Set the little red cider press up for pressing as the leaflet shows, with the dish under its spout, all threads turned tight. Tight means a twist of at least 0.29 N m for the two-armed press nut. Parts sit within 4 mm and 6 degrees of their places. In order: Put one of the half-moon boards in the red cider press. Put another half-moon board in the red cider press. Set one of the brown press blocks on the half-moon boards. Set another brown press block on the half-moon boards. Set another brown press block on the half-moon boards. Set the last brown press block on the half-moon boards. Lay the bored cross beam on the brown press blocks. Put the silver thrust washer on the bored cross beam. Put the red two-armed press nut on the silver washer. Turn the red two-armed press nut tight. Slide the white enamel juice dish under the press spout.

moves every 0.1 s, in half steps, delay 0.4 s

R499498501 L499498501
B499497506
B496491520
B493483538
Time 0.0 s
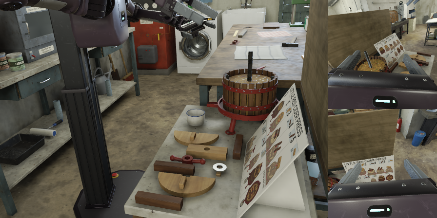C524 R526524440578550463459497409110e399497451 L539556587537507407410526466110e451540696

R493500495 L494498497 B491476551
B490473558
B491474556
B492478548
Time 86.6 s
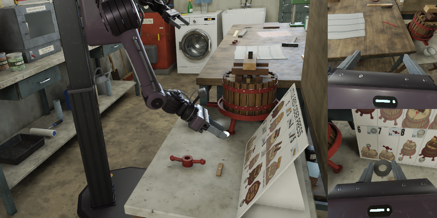C524 R544625481581559494492500400045e469519453 L525563692572557461453500412110e418473700

R522436580500500500500
R522436580
R522434580
R520434579
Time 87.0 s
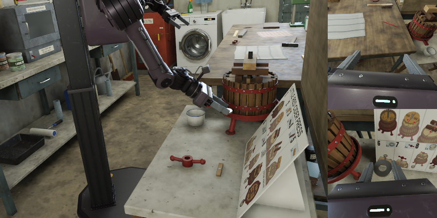C524 R550611498581559492490500400045e470515454 L525563692572557461453500412110e418473700

R523434579501498499500
R523434579
R523434576500496500500e501614534
R525434572e503648560
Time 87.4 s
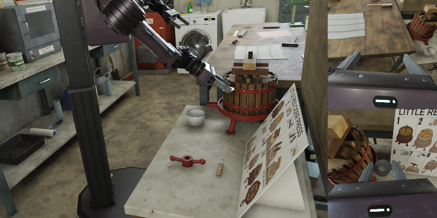C524 R555597516581559492490500400045e471519454 L525563692572557461453500412110e418473700

R524438562500498500500
R524438559500496500500
R530444559
R544450560500496500500
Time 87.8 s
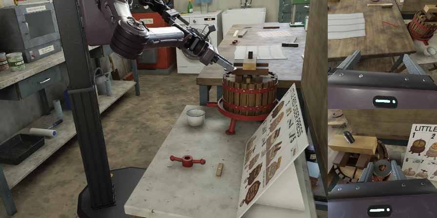C524 R561582534581558494492500400045e472536458 L525563692572557461453500412110e418473700

R560464551
R571486533
R567502515
R548512499
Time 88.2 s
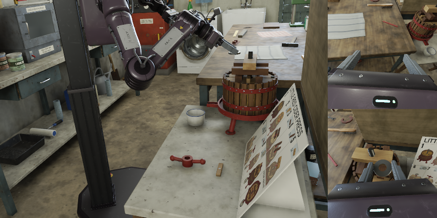C524 R568569547581559495494500400045e474568482 L525563692572557461453500412110e418473700

R527512494
hold
hold
hold
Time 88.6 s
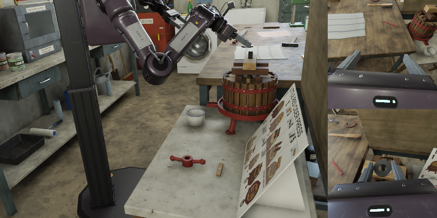C524 R583567554581559495495500400045e488568492 L525564693572557461453500412110e418473700

hold
R500508497
R499516499
R497520497
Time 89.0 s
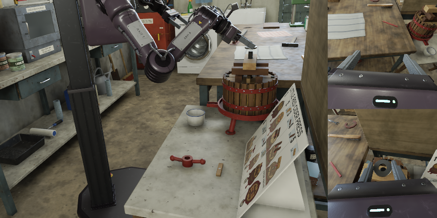C524 R585568553581558496495500400045e490566490 L525563693572557461453500412110e417473700

R497522497
R497526497
R497528497
R499526499
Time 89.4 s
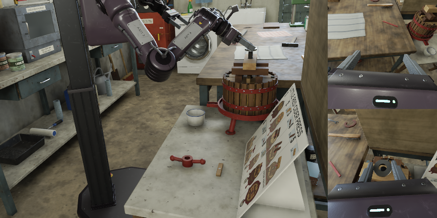C524 R586571553581558496495500400045e491564488 L525563693572557461453500412110e417473700

R499520499501500499512
R497510497
hold
hold
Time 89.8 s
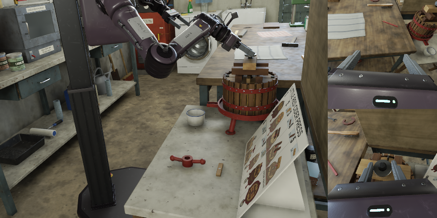C524 R586577553581558496495500400045e491559483 L525563693572557461453500412110e417473700

hold
hold
hold
hold
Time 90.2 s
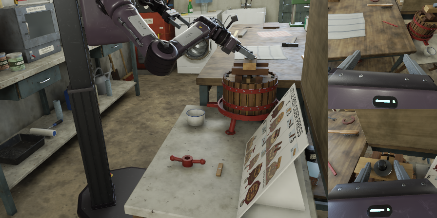C524 R586579553581558496495501400057e492556481 L525563693572557461453500412110e417473700

R489484499
R479468498
R474464483
R472466460
R471474432500498503500
R468482408501498504504e420556516
R465496396501498504500e419546514
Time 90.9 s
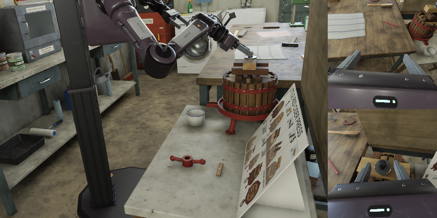C524 R583575553581558496495501400057e491559482 L525564693572557461453500412110e418473700

R464508395500498506500e428528504
R461520398498498507500e427506482
R459532402498498507500e420488465
R458542409500500506500e410480463
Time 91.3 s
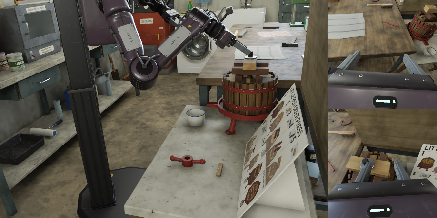C524 R576570537580560498496501400057e477569484 L525563693572557461453500412110e417473700

R456552413501504507500e405482476
R451558420501506507500e404484493
R447564427500508506500e402484505
R442568436498510507500e404486514
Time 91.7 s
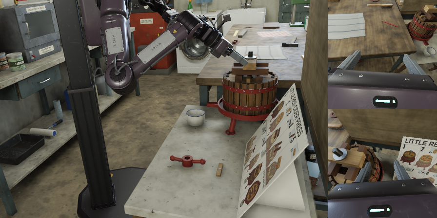C524 R567576515577564499498500400057e459571481 L525563692572557461453500412110e418473700

R436570445498512507500e410484523
R433574453500514506500e412482528
R430576458500516506500
R427576467501518507500
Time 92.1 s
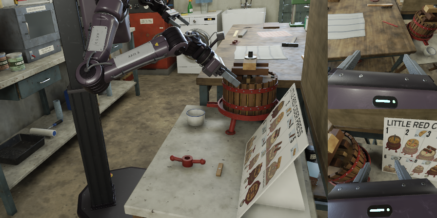C524 R556589499574568496494501400061e437567479 L525563692572557461453500412110e418473700

R425578471501520507500
R425578474501518504500e443480538
R425578477501516504500e449480539
R425578479500510503500e456478532
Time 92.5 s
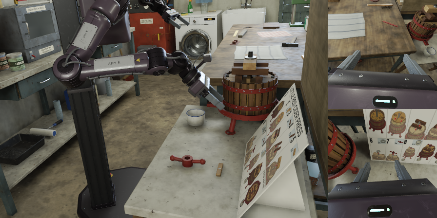C524 R543604490570571489485500401061e417563484 L525563692572557461453500412110e418473700

R427576479501504501500e463478525
R429576478500502500500
R434570478
R451554479
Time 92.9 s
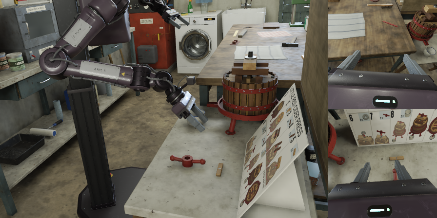C524 R525623484564574480471500404061e404558492 L525563693572557461453500412110e418473700

R473534482
R486518491
R494506497
hold
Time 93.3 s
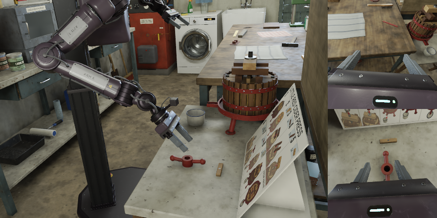C524 R510639480564574479469500405061e397553497 L525563693572557461453500412110e418474700

hold
R506510497
R513522494
R517534492
R517540495
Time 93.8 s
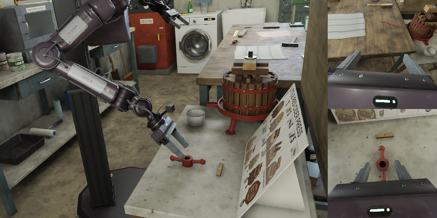C524 R508643478564574479469500405061e397553498 L525563693572557461453500412110e418474700

R513534496
R507524496500502500465
R502512496
R499504499
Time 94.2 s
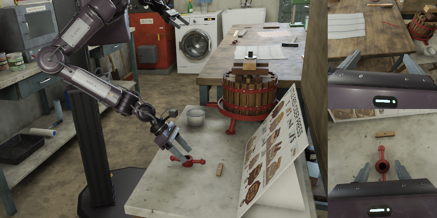C524 R511648477564574479469500405061e400557497 L525563692572557461453500412110e418474700

hold
hold
hold
hold
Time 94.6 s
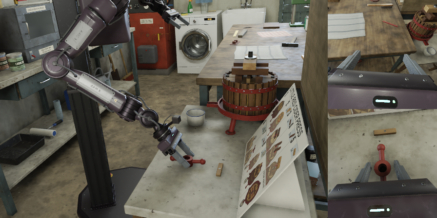C524 R512653476564574479469500405050e404560497 L525563692572557461453500412110e418474700

hold
R499482499e493494504
R501464501e487488501
R517446509e490488495
R533436521500496500500e500494492
R551428532500490500500
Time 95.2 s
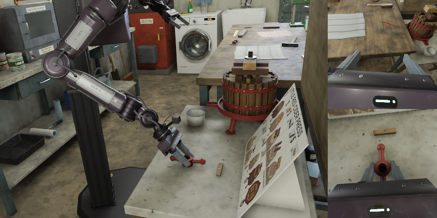C524 R512653477563574479469500405039e404560497 L525563692572557461453500412110e418474700

R562426538500486500500
R566426543501480499500
R564426544500476497500e534508466
R562422544499474499500e541510465
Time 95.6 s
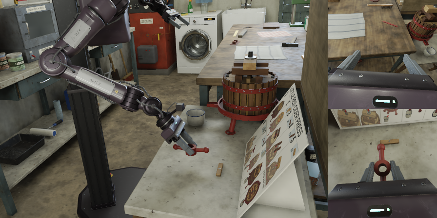C524 R517641480563575480471499404039e402558496 L525563692572557461453500412110e418474700

R559418544500474500500
R555418542501472499500
R552418542501470499500
R550416546500468500500
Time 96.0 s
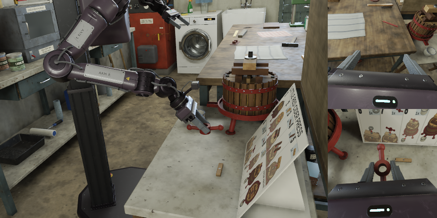C524 R530627488566574489484500401039e408559489 L525563692572557461453500412110e418474700

R549416550500468500500
R547420555500468500500e601492454
R545422559500466500500
R544424563501464499500
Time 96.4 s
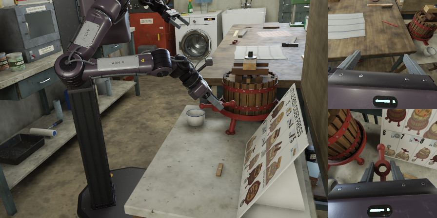C524 R544607499567574505508500400039e420561479 L525563692572557461453500412110e418474700

R544424566501462499500
R542426567500460500500
R541430569500460500500
R535442563501466499500e589426482
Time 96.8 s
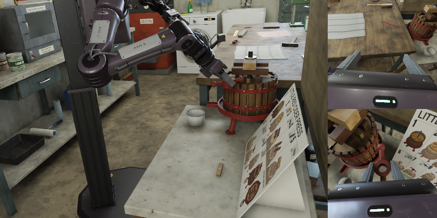C524 R555590512563574522533499406039e442558468 L525563692572557461453500412110e418473700

R530454551501472499500e570434491
R528460545501474499500
R532464550501474499500
R535470557501472499500
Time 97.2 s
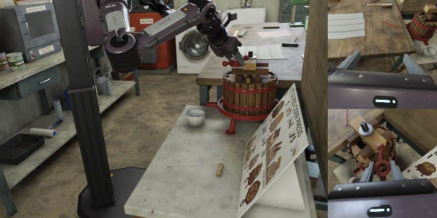C524 R565575527554575539559499419039e466546461 L525563692572558461453500412110e418473700

R541474566501472499500
R547486573501476499500e585504558
R549498572500484497500e573488550
R538504554500492497500e550492541
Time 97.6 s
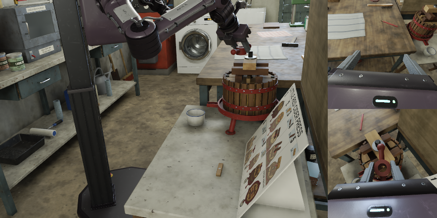C524 R572567537545575549574500433039e481538462 L525563692572557461453500412110e418473700

R524506532e530500530
R509502513
hold
hold
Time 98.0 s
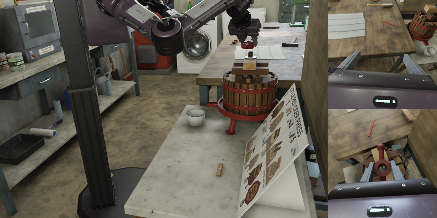C524 R583566553537575556584500445039e499539474 L525564692572558461453500412110e417473700

R497498497500500500500
hold
R499502499
R499506499
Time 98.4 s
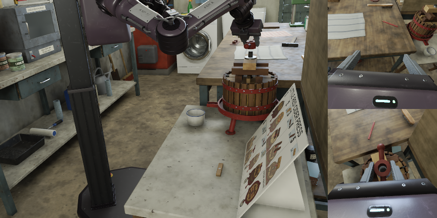C524 R585567556537574556584499445039e502539477 L525563692572557461453500412110e417473700

R497508497
R497508497
R497508497
R496508498
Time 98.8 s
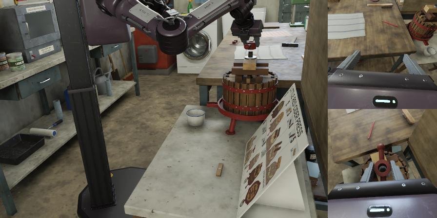C524 R586568555537574556584500445039e502539477 L525563692572557461453500412110e417473700

R497508500
R499508499
R497508497
R499506499
